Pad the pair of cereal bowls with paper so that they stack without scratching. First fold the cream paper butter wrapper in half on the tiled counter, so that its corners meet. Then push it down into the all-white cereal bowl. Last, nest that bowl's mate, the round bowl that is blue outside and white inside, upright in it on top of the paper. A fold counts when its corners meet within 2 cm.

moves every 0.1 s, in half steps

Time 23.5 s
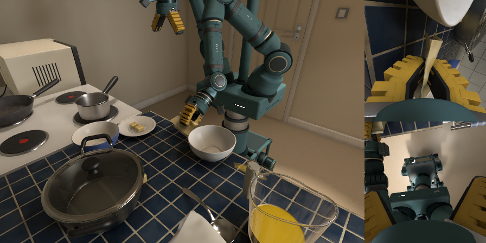C531 R485530460500600500429500570087e507477541 L500599410441555441461416461000e535502485

L512528514
L516524519
L521520522504500498500
L522518521506500495500e498502506
L521520519511500488500
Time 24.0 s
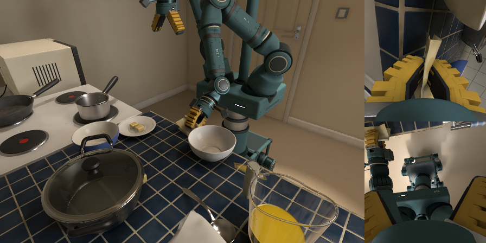C531 R485530460500600500429500570087e507477541 L505606415442557442460418460000e531506487

L519522518517500483500
L514518515522500479500
L511518512526500474500
L512522514528500471500
L511520512530500472500
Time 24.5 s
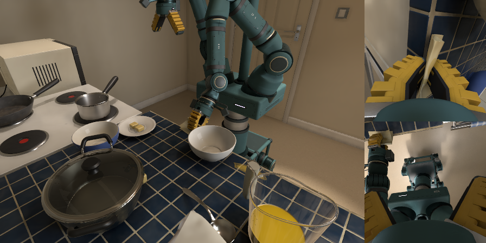C531 R485530460500600500429500570087e507477541 L508611418456578455445437445000e538498479

L502508501527500475500
L501506498525500476500
L503506500518500481500
L502506501512500489500
L500506500507500493500
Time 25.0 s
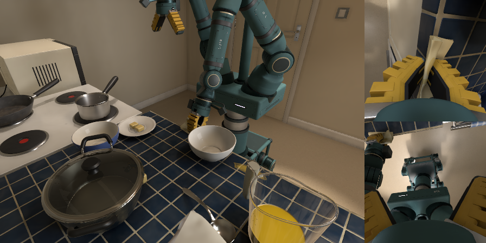C531 R485530460500600500429500570087e507477541 L508611418469590469437457436000e548492463

hold
hold
hold
hold
L505506503498500503514
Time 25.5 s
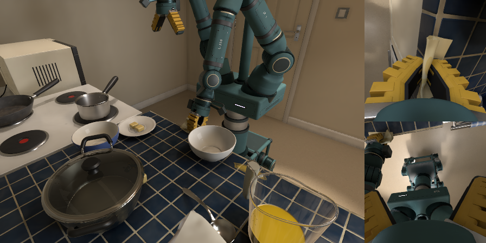C531 R485530460500600500429500570087e507477541 L508611418470591470436458436000e549492462

L505508506494500505517
L505510506491500509500
L502510504490500510523
L501506498489500509500e470518542
L498504499489500509504
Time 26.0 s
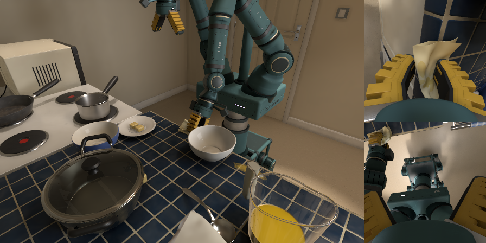C531 R485530460500600500429500570087e507477541 L509613419463585463440448440032e543495470

L495506497490500510500
L493506493490500510500
L493506493491500509500
L495504494493500507503
L497498498493500507500
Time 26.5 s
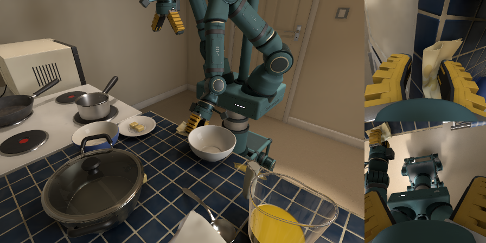C531 R485530460500600500429500570087e507477541 L508614418457579456445438444038e537499475

L500490500493500507500
L505480503493500507500e499498529
L507472505493500507500
L506472509493500507500
L507478507494500505500
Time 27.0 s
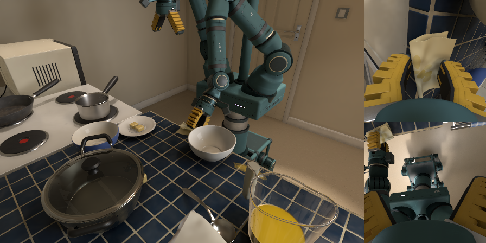C531 R485530460500600500429500570087e507477541 L509608419452573451449432448038e538498482

L505486503
L502494501499500502500
L500500500
hold
hold
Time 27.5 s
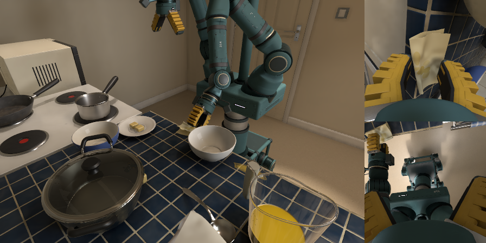C531 R485530460500600500429500570087e507477541 L509607419451572451449430449038e539498483

hold
L501504506500488500500
L499510512500476500496
L495514514497472500500
L493520510496472502500
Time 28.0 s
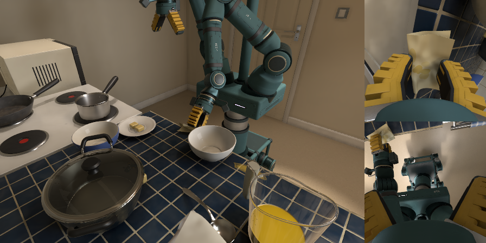C531 R485530460500600500429500570087e507477541 L509609421459571443458430442035e536501491

L495524504496482502496
L497524500500494500493e478530517
L500520497e484522501
L500518497500502500500e487516494
L500512497500512500500
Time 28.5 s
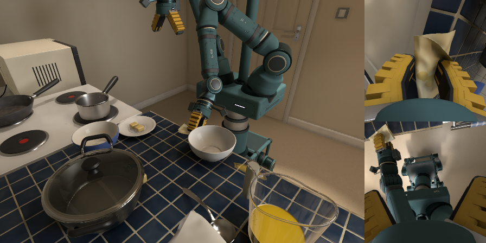C531 R485530460500600500429500570087e507477541 L508614421461570441461429441031e531508496

L499504494500522500500
L499504492500528500500
L497504490500528500489
L497502490501518498500
L494498491501506498480
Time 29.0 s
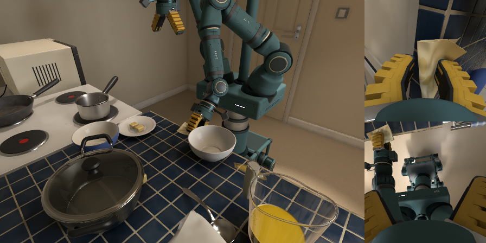C531 R485530460500600500429500570087e507477541 L508614420450570449451429450030e531506485

L493496493
L495496494500502500470
L500500497
L500506497
L498508496
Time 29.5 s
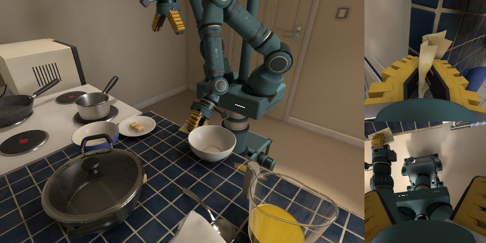C531 R485530460500600500429500570087e507477541 L507612419450570449451428451001e533504484

L498506499
L500504500
L502502501
L502502501506500495500
L502502501510500490500e514484483
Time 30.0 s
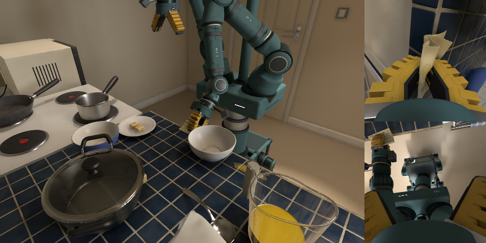C531 R485530460500600500429500570087e507477541 L507612419451571450450430450000e534503484

L500502500516500484500
L500502500521500481500
L501502498522500479500
L503502500521500478500
L502502501517500483500
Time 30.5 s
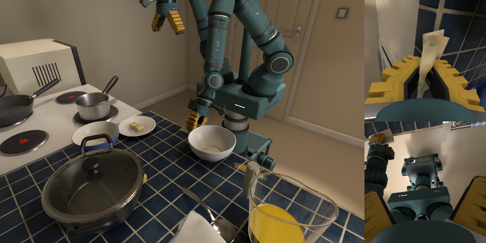C531 R485530460500600500429500570087e507477541 L507612419463585463440447440000e543495472

L500502500514500488500
hold
L500504500502500497500
hold
hold
